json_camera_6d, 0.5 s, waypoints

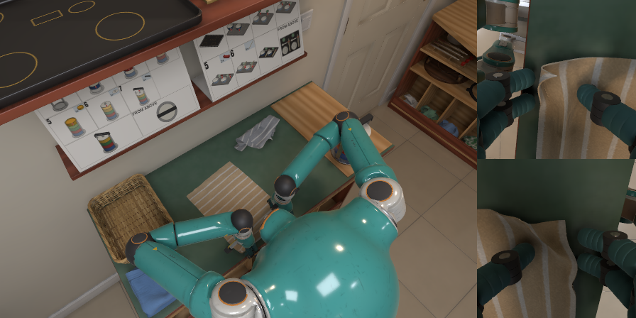R 160 218 1213, 3 55 83, 68 60 -42, 35, tips 0 -27 145, 12 25 146, -12 25 146. L 21 324 1145, 5 57 82, -68 -58 44, 34, tips 0 26 145, 12 -25 146, -12 -25 146. Base. Camera 1148, -3 -56 -83
{"right": {"position": [0.160, 0.218, 1.213], "rotation": [0.732, -0.580, 0.359, 0.681, 0.600, -0.419], "gripper": 0.035, "thumb": [0.000, -0.027, 0.145], "index": [0.012, 0.025, 0.146], "middle": [-0.012, 0.025, 0.146]}, "left": {"position": [0.021, 0.324, 1.145], "rotation": [-0.728, 0.581, -0.364, -0.684, -0.579, 0.443], "gripper": 0.034, "thumb": [0.000, 0.026, 0.145], "index": [0.012, -0.025, 0.146], "middle": [-0.012, -0.025, 0.146]}, "base": [0.000, 0.000, 0.000]}

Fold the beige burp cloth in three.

{"right": {"position": [0.160, 0.218, 1.212], "rotation": [0.731, -0.580, 0.359, 0.681, 0.600, -0.419], "gripper": 0.021, "thumb": [0.000, -0.019, 0.145], "index": [0.012, 0.018, 0.146], "middle": [-0.012, 0.018, 0.146]}, "left": {"position": [0.021, 0.325, 1.145], "rotation": [-0.728, 0.581, -0.364, -0.684, -0.577, 0.447], "gripper": 0.020, "thumb": [0.000, 0.019, 0.145], "index": [0.012, -0.017, 0.146], "middle": [-0.012, -0.016, 0.146]}, "base": [0.000, 0.000, 0.000]}
